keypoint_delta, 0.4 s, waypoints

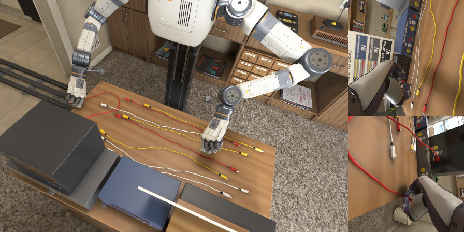R -403 768 624, -49 85 -21, 40 0 -92, 0, tips 17 38 106, 19 55 107, 6 46 63, -10 43 56, -22 42 50. L 227 671 357, 32 85 -41, 79 0 61, 5, tips 18 -33 106, 18 -62 108, 6 -43 74, -10 -40 66, -21 -39 59. Camera 1572, 8 79 61, 99 -10 0

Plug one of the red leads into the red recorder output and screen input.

R500503500500500500500500500t501506497i501493497m500500500r500500500l501500500 L505500499504500504497500498t500500501i500500499m500500500r500500500l500500500
